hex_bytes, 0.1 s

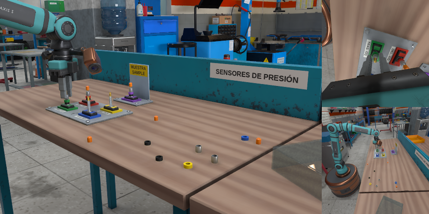R -336 237 1130, -1 100 0, 30 0 95, 21. Camera 296, -1 25 97, 100 2 0

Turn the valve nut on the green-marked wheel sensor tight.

8008008008017F756BCEF
